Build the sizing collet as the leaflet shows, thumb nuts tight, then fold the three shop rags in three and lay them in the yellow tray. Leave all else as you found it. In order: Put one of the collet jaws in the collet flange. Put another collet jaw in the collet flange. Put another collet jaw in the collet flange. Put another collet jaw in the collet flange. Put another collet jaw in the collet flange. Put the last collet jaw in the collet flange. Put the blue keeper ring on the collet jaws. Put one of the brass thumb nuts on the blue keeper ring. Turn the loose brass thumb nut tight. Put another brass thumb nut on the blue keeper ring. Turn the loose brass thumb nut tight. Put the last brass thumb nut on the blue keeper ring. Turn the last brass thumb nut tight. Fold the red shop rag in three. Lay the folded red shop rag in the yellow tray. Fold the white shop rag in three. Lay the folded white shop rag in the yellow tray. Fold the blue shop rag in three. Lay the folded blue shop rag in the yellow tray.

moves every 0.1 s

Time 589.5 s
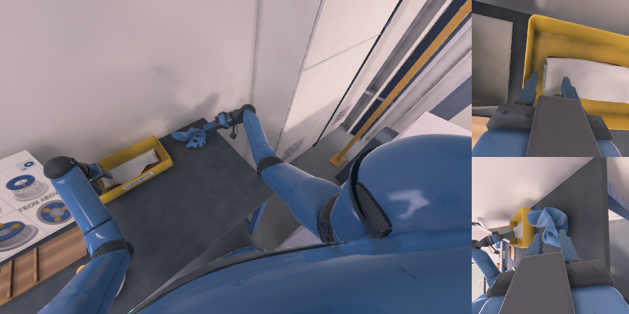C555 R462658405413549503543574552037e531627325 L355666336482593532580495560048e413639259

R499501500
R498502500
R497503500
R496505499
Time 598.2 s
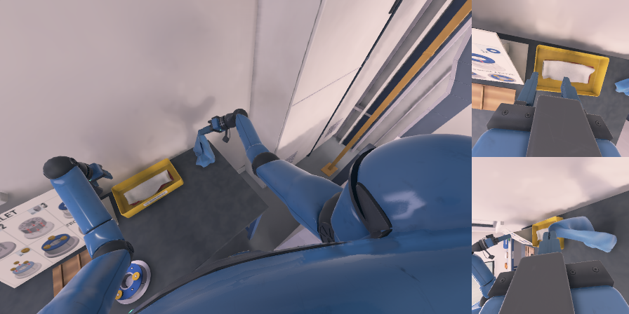C555 R453664405413549503543574552002e526624327 L355666336482593532580495560048e413639259

hold
hold
hold
hold
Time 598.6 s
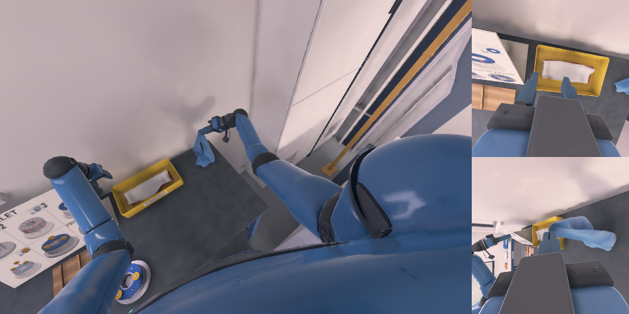C555 R453664405413549503543574552002e526624327 L355666336482593532580495560048e413639259

hold
hold
hold
hold
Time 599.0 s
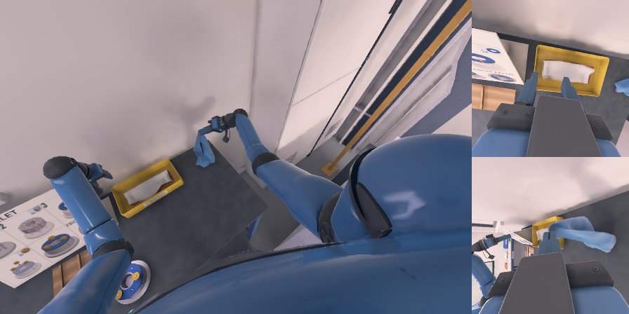C555 R453664405413549503543574552002e526624327 L355666336482593532580495560048e413639259

R501499499 L504500501500501502492
R501499498 L509500502500503503500
R502498497 L516500503500507506500
R502498497 L522500504500510509492
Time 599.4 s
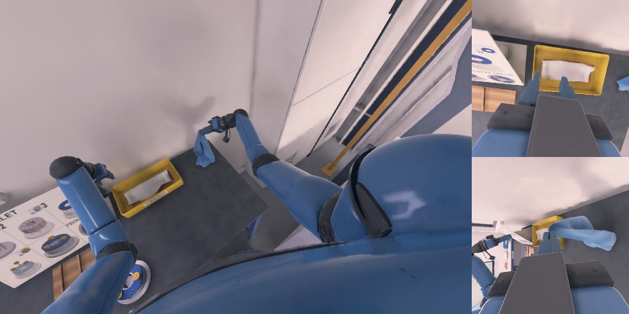C555 R454664405413549503543574552002e526625326 L358666336480592532582498557040e417641258

R503498496 L526500504500511510492
R503498496 L526500504500512510500
R502498496 L526501505500512510500
R501498496 L525502505500511510500
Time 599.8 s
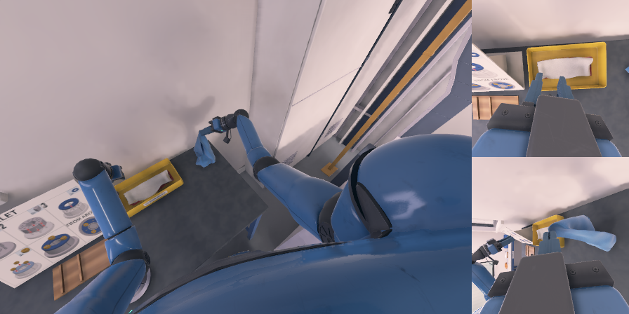C555 R455663403413549503543574552002e527627324 L370666339471588537591513540032e425646254

R501499496 L525501505500511510500
R502498496 L526501505499511510500
R503498496 L526501506499511510500
R503498497 L526501506500512510500
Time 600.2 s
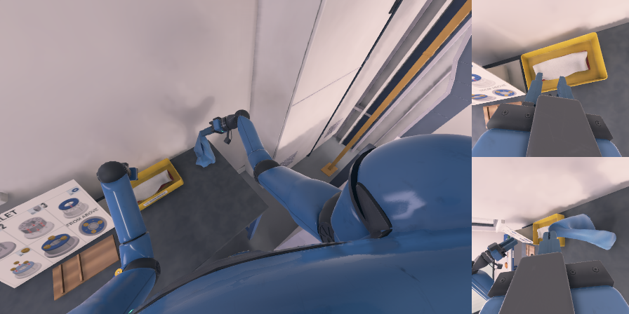C555 R456663402413549503543573552002e528629322 L382667341464584542593528524032e433649249

R502498496 L526500505500512509500
R502498496 L525501505500511509500
R501498496 L524502506500511510500
R501498496 L523504506500511510500
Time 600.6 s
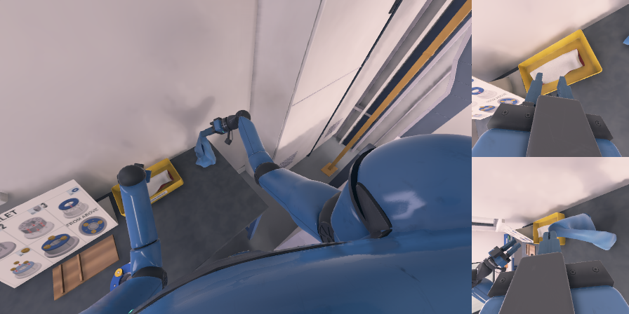C555 R456662400413549503543574552002e528631321 L393668344460578548591542507032e438651244

R502498496 L521505507500512510500
R503499496 L519507507500512510500
R502498496 L519507507500511509500
R502498497 L520507506500511509500
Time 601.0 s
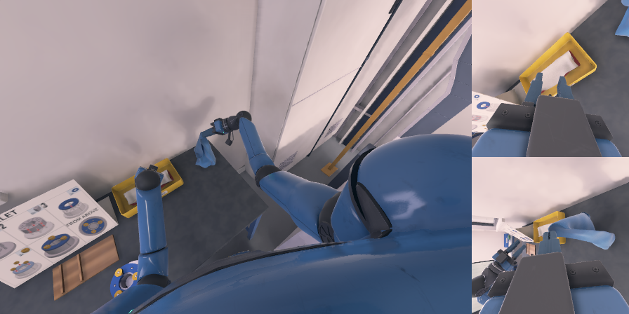C555 R457661398413549503543574552002e529632319 L402671347458572556583555491032e441652239

R502498497 L519507507500512510500
R502499496 L519508507500512510500
R502498496 L520507507500511510500
R502498496 L520507507500511510500
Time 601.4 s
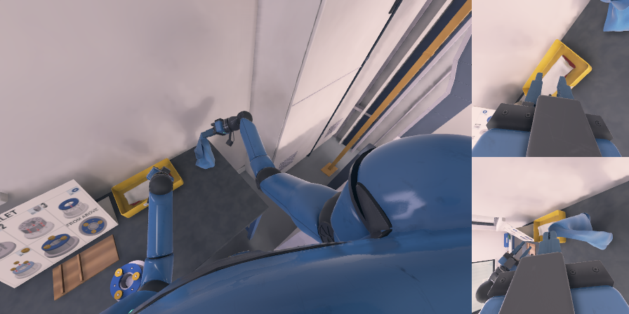C555 R458661397413549503543574552002e530634318 L411674350458565563570567477032e443653236

R502498496 L520507507500511510500
R502498496 L520507507500511510500
R502498496 L520507507499512509500
R502498496 L520507507499512509500
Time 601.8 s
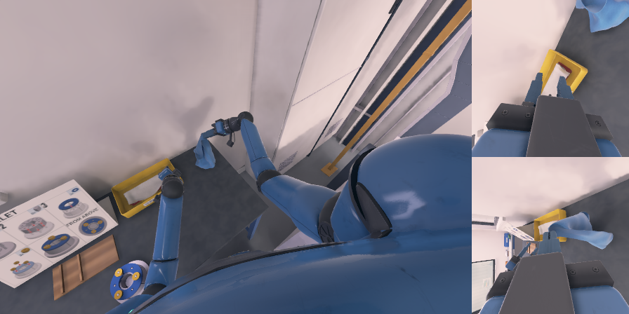C555 R459660395413549503543574552002e530635316 L419677353459560569556576467032e445653233

R502498497 L520507507500511510500
R502498497 L520507506500511510500
R502498496 L520507506500512510500
R502498496 L520507507500512510500
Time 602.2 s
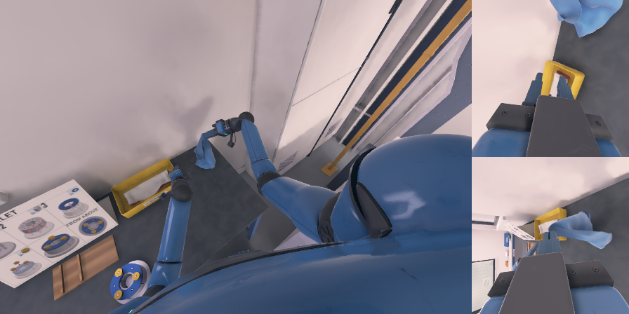C555 R460659394413549503543574552002e531636314 L428680356463555575537583458032e446654232

R502498496 L519508507500511509500
R502499496 L520508509500511509500
R502499496 L521510513500511510500
R502498497 L523512517500511509500
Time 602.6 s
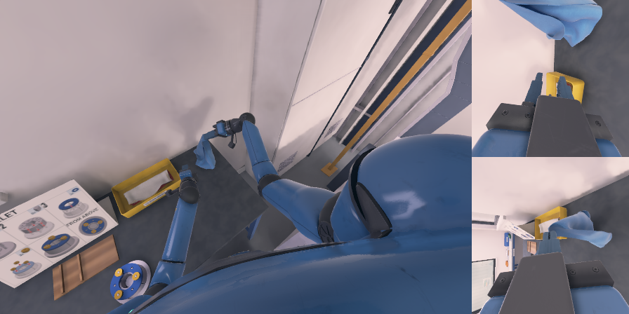C555 R461659392413549503543574552002e532638313 L438685361470549582514587453032e447653234

R502498497 L523514520500511509500
R503498497 L523515522500511509500
R503498496 L522514522499511509500
R502499496 L521513521499510508500
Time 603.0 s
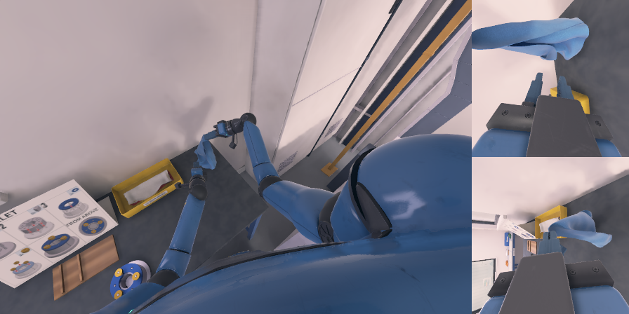C555 R462658391413549503543573552002e532639311 L447691370476546586496588452032e449652242

R501499497 L517510515500507506500
L510506509500505504500
L504503504
hold
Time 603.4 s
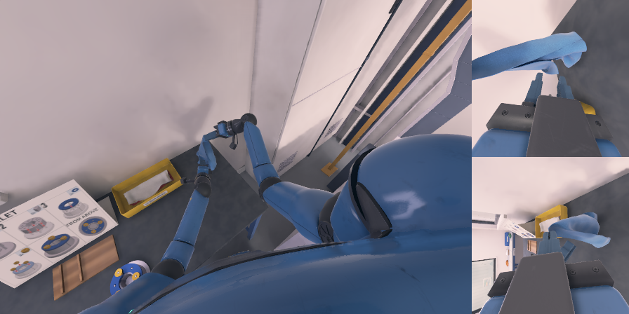C555 R462658390413549503543574552002e532639311 L453695376481544588483586453032e450650248

hold
hold
hold
hold
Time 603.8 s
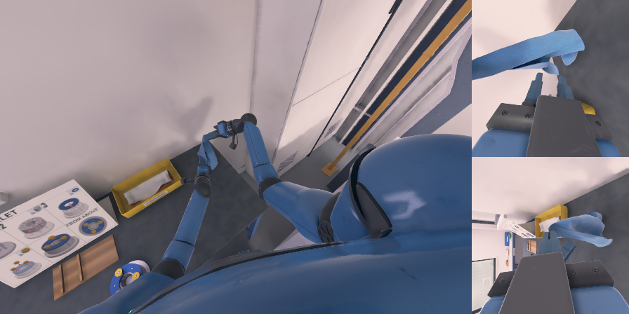C555 R462658390413549503543574552002e532639311 L453695376481545588483586453032e450650248

hold
hold
hold
hold
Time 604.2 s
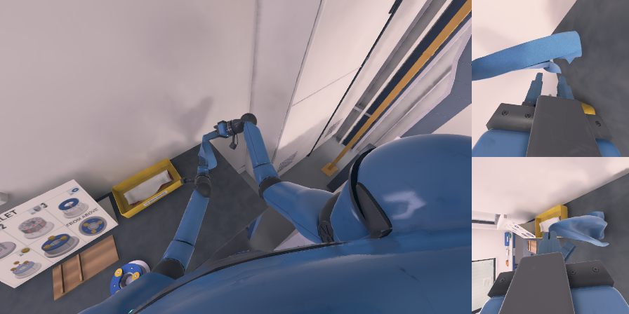C555 R462658390413549503543574552002e532639311 L453695376481545588483586452032e450650248

hold
hold
hold
hold
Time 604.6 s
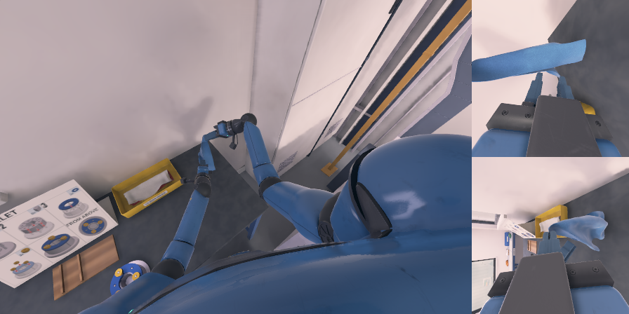C555 R462658390413549503543574552002e532639311 L453695376481545588483586452032e450650248

hold
hold
hold
hold
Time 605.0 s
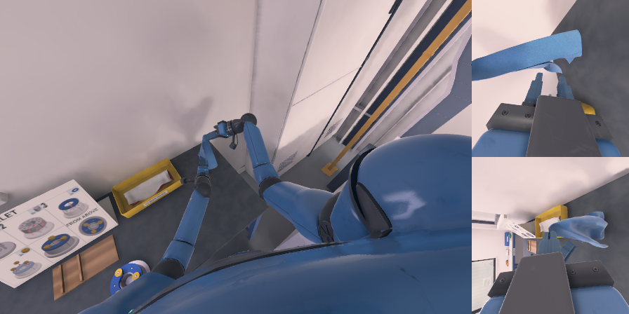C555 R462658390413549503543574552002e532639311 L453695376481545588483586452032e450650248

hold
hold
hold
hold
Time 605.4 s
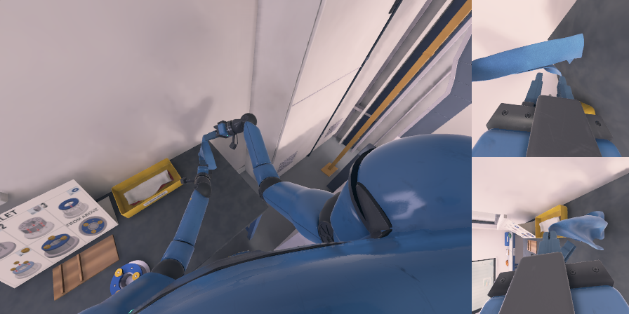C555 R462658390413549503543574552002e532639311 L453695376481545588483586452032e450650248

hold
hold
hold
hold
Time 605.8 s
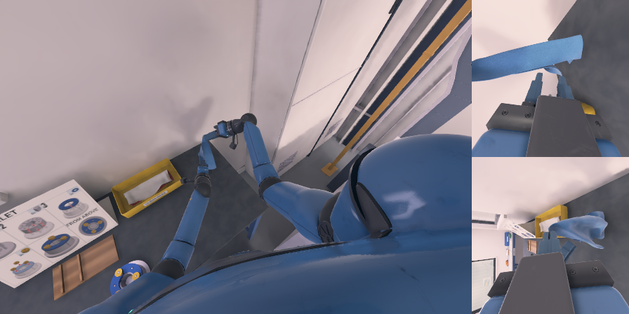C555 R462658390413549503543574552002e532639311 L453695376481545588483586452032e450650248

hold
hold
hold
hold
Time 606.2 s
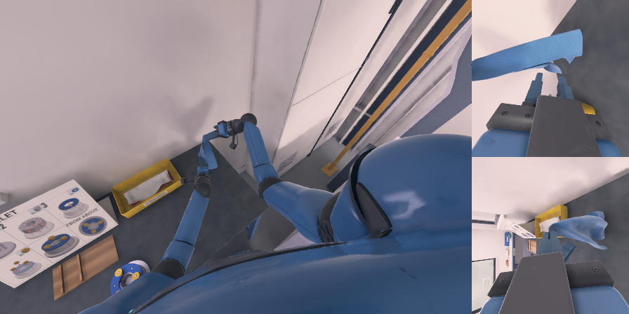C555 R462658390413549503543574552002e532639311 L453695376481545588483586452032e450650248

hold
hold
hold
hold
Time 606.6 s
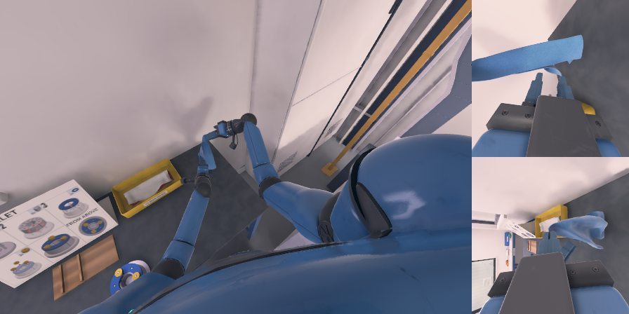C555 R462658390413549503543574552002e532639311 L453695376481545588483586452032e450650248

hold
L501500499501499498500
L501501499502498496500
L501502499503496492500
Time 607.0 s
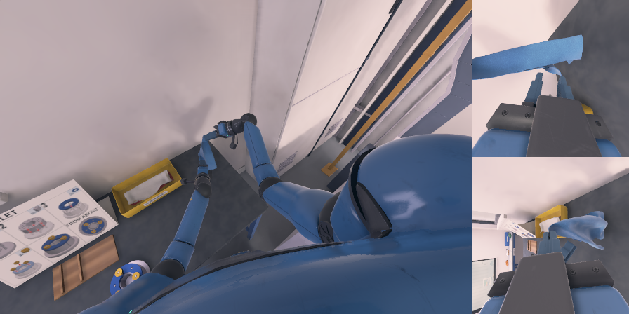C555 R462658390413549503543574552002e532639311 L453695376481544588487588454032e450650248

L502502498505495489500
L502503497505494487500
L502503497505494487500
L502502498506494487500
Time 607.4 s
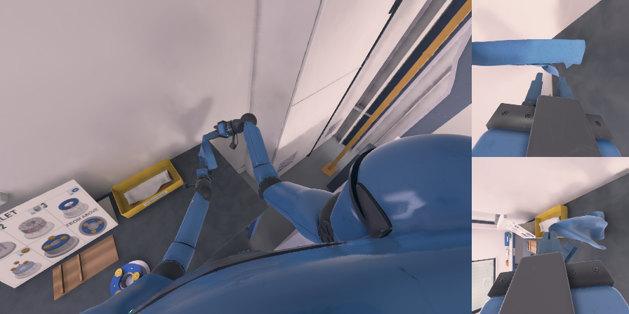C555 R462658390413549503543574552002e532639311 L454696375481541589505591459032e450650247

L501503498506494487500
L501503498505494487500
L502503497505494487500
L502503497505494487500
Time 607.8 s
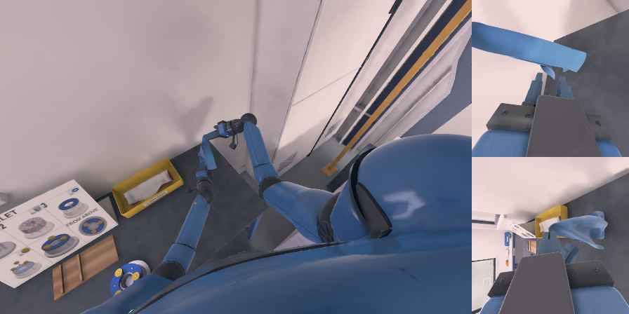C555 R462658390413549503543574552002e532639311 L455698374481537591529591470032e450650246

L501503498505494487500
L501503498505494487500
L502502498505494488500
L501501498504495491500
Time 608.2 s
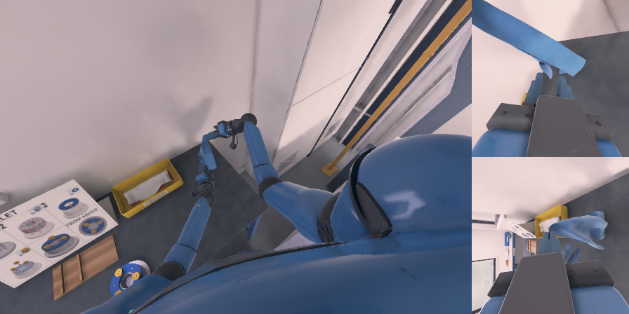C555 R462658390413549503543574552002e532639311 L455699373479533592549585480032e451650246

L501501499503497494500
L500501499
hold
hold
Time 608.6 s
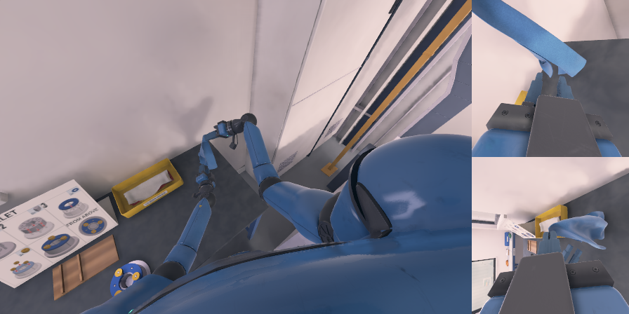C555 R462658390413549503543574552002e532639311 L455699373478532592554583484032e451650246

hold
L500500501
L500500503
L499501505
L499502507
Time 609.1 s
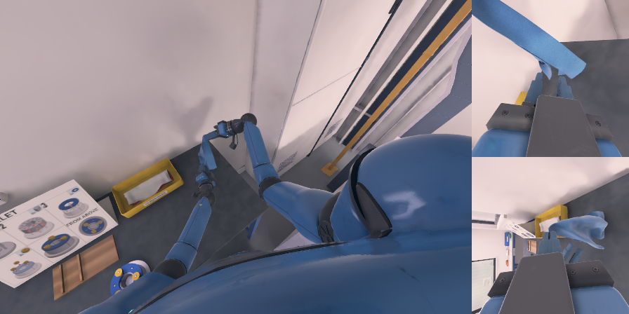C555 R462658390413549503543574552002e532639311 L455700374478532592554583484032e451650248

L499503509
L499503508
L499502508
L499503508
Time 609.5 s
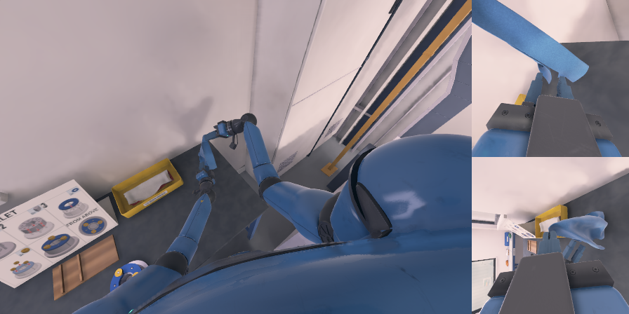C555 R462658390413549503543574552002e532639311 L455701378478532592554583484032e452648253

L499503508
L498503508
L498502509
L499502508
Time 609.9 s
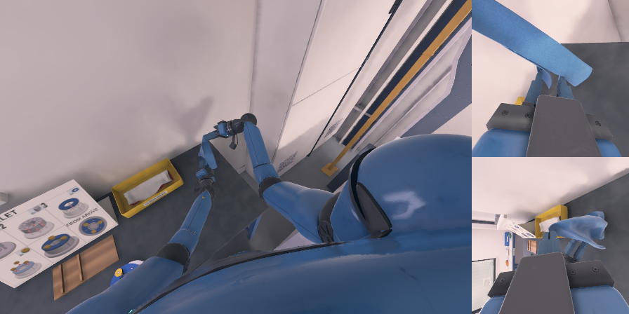C555 R462658390413549503543574552002e532639311 L454702382478532592554583484032e453646258

L500502505
L500502503
hold
hold
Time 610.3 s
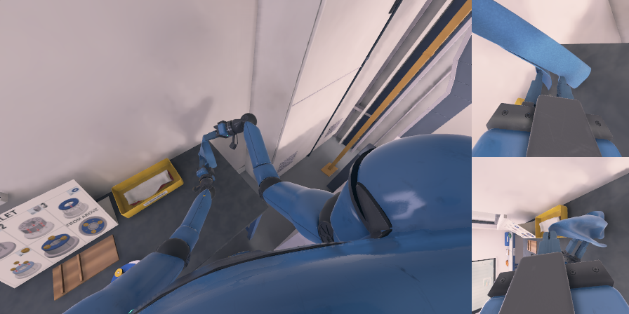C555 R462658390413549503543574552002e532639311 L454703383478532592554583484032e453644261

hold
L500500500500500500492
hold
hold
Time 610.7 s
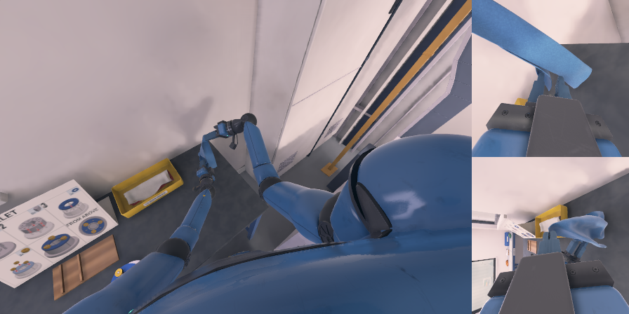C555 R462658390413549503543574552002e532639311 L454703384478532592554583484025e453644262

L500499499500500500492
hold
L500500500500500500493
hold
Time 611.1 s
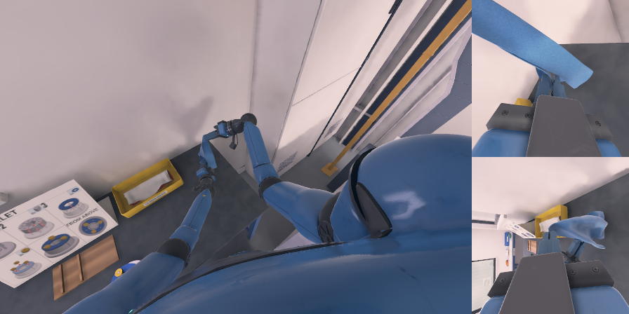C555 R462658390413549503543574552002e532639311 L454703383478532592554583484010e453644261

L500499500500500500496
hold
L500500499500500499497
hold
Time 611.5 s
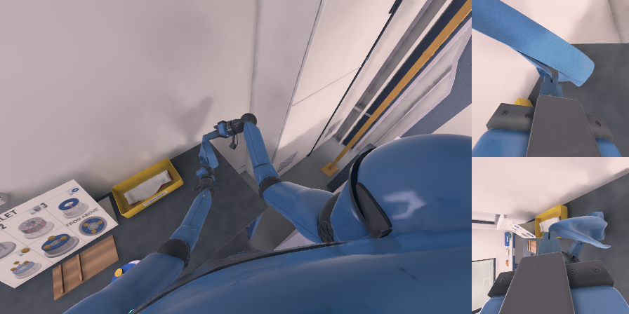C555 R462658390413549503543574552002e532639311 L454703383479532592554582484002e453644261

L500500500500500500500
hold
L500499500
hold
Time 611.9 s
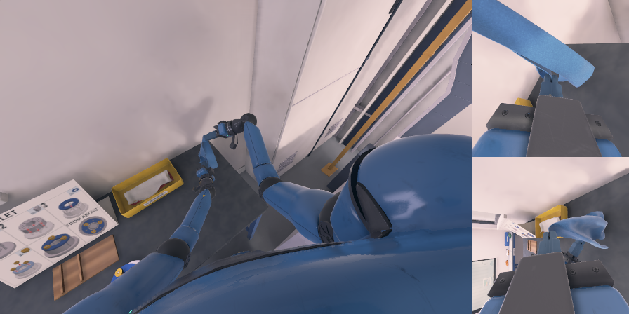C555 R462658390413549503543574552002e532639311 L454703383479532592554582484002e453644261

hold
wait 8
R501499499502499500500 L499499498
R502499498504498499500 L498497496499500500500
R503499498507496497500 L496494493498500501500
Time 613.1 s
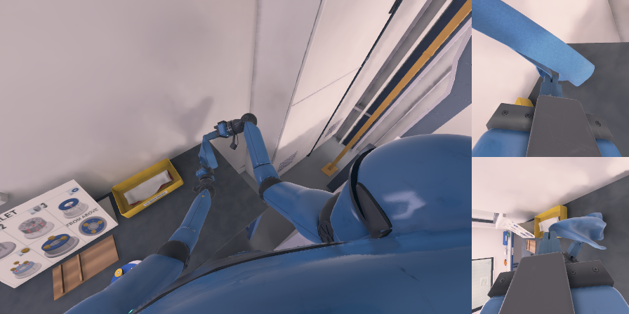C555 R463658389413549504543572555002e532639310 L453703383479533592554582483002e453645259

R504499497510493495500 L494492490497500501500
R505499496511493494500 L493492489497500501500
R505499497511493494500 L493491489497500501500
R505499497511492495500 L494491489496500501500
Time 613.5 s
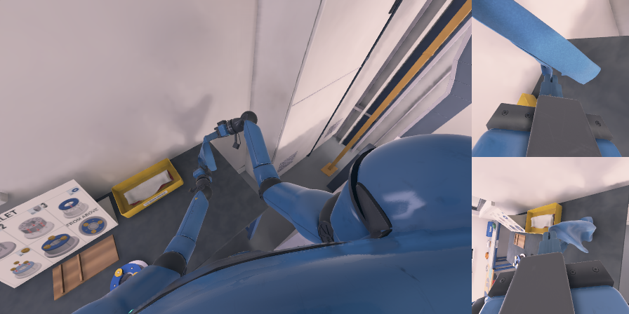C555 R465658388417556503542558570002e532639310 L451699378478537590553582479002e451649252

R505499498511493495500 L494491489496500501500
R505499498511493494500 L494492489497500501500
R505499497511493494500 L494492489497500500500
R505499497511493495500 L494491490497500500500
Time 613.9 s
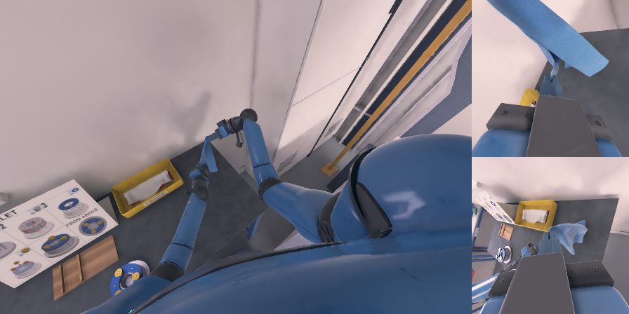C555 R467657387422562504538542583002e532640310 L448695373478542588552581475002e449651245

R505499497511493495500 L494491489497500501500
R505499497511493495500 L493491489497500501500
R505499497511493495500 L493491490496500501500
R505499498510493495500 L494491490496500501500
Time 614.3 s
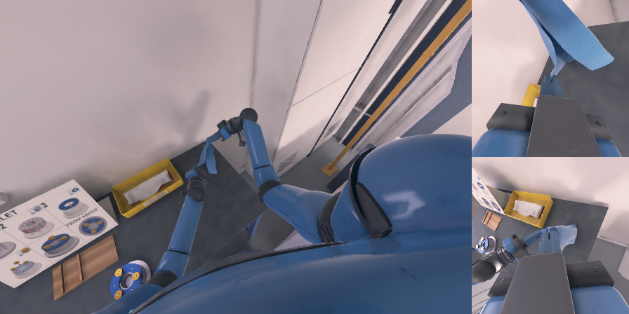C555 R469657386426567507532526591002e532641308 L445692369478545586552581471002e448652240

R505499498511493494500 L496490490497500501500
R505500498511493494500 L496490491497500501500
R505500497511493495500 L496489491496500501500
R505499497511493495500 L497488492496500501500
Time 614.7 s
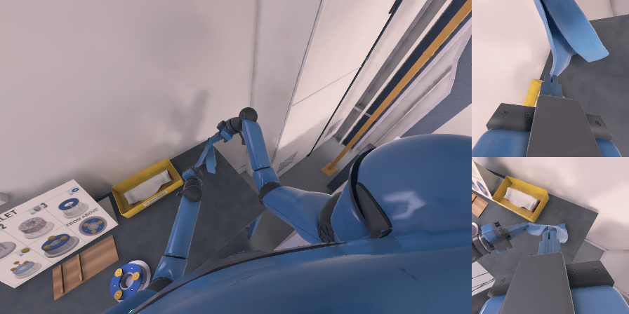C555 R471657385431572511521506598002e532642306 L443687364477551583550579466002e447653236

R505500498511493495500 L498488492496500501500
R506500498511493495500 L497488491496500501500
R506499498511493495500 L497488491497500500500
R505500498511493494500 L497488492497500500500
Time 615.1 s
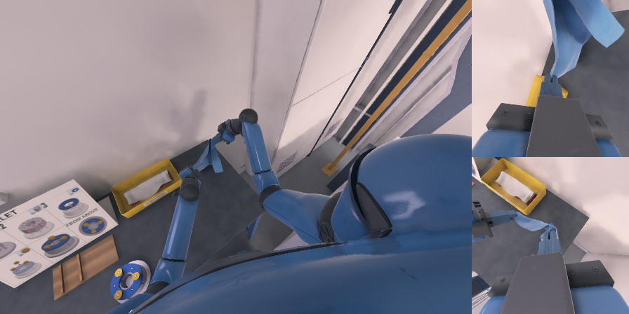C555 R474657384436575516510488599002e532643304 L442682360477555580550578461002e446653234

R505500498511493494500 L497488492496500501500
R505499497511493495500 L497488491496500501500
R505499497511492495500 L497488491496500501500
R505500498511493495500 L497488492496500501500
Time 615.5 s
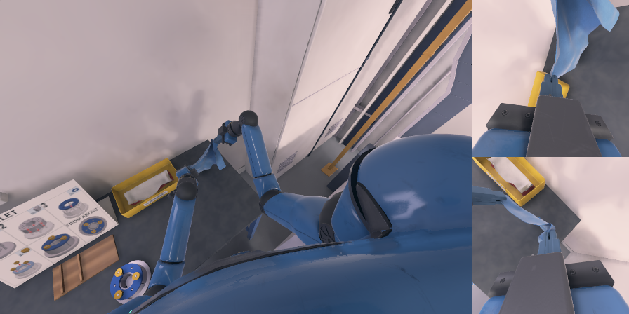C555 R476657383440577522497470596002e533645301 L441676357476559577549576457002e446653233

R505500498511493495500 L498488492496500501500
R505500498511493494500 L498487492496500501500
R504500498511493494500 L498487493496501501500
R504500498511493495500 L498487494496500501500
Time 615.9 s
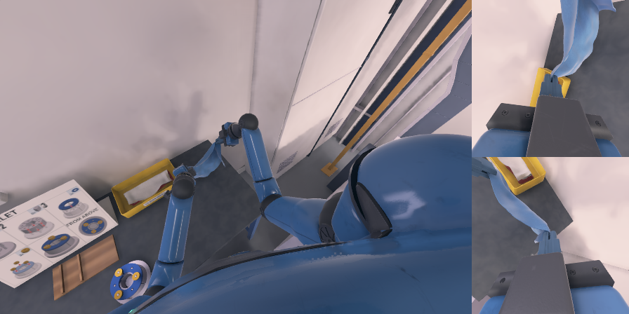C555 R478657383444578529484456588002e533646297 L440671353476563573547574452002e446653233

R504500498511493495500 L499487495496500501500
R504500498510493495500 L500486495495500501500
R504500498511493495500 L500486495495500501500
R504501499511493495500 L500486495495500501500
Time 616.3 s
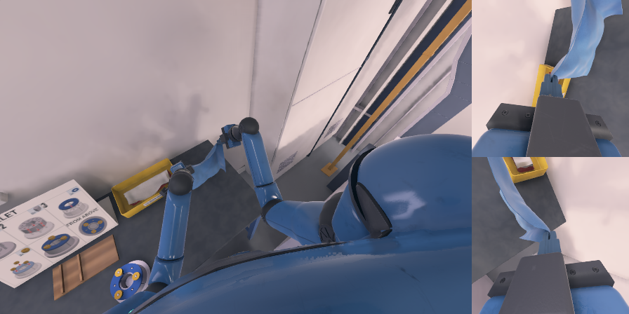C555 R480657382446577535472445579002e534648293 L440665351474567569546572448002e447653236

R503500498511493495500 L499486495496500500500
R503500498511493494500 L499486496496500500500
R503500498511493495500 L500487495495500501500
R503499499508495497500 L500490496
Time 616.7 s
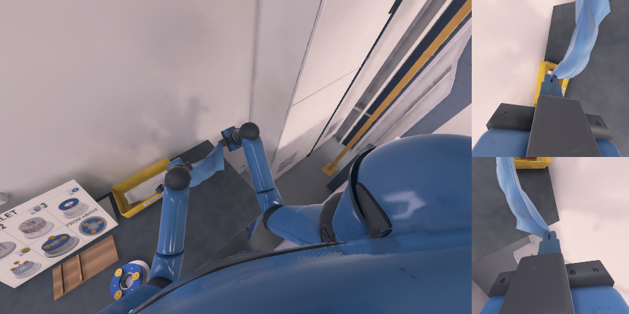C555 R482657381448574543458434563002e535650289 L439659349474572564545568442002e447652240

R502500499504497498500 L500494498498500501500
R501500500502498499500 L500497500
R500500500 L500499500
hold
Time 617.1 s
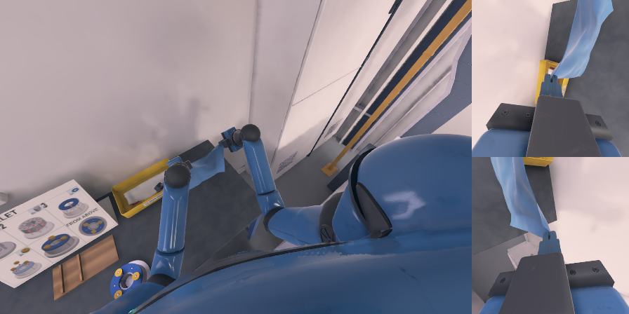C555 R482657381448573544455433559002e536650287 L439657348473573563545567441002e447652241

hold
hold
hold
R500499500
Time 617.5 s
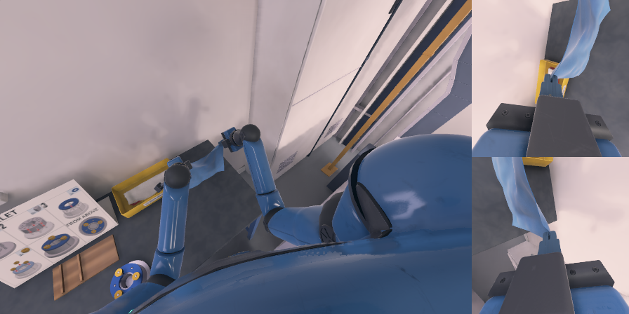C555 R482657381448573544455433559002e536650288 L439657348473573563545567441002e447652241

hold
R500499499
hold
hold
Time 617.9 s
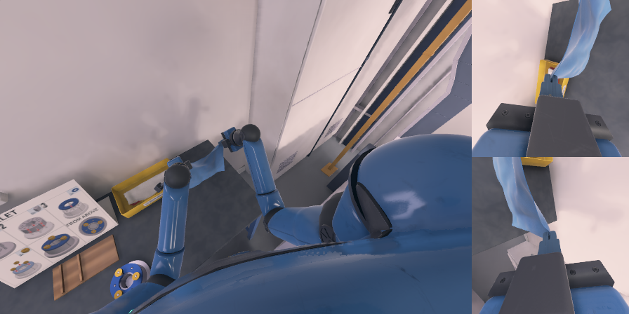C555 R482657381448573544455433559002e536650287 L439657348473573563545567441002e447652241

hold
hold
hold
R500502502500500499500 L499502501
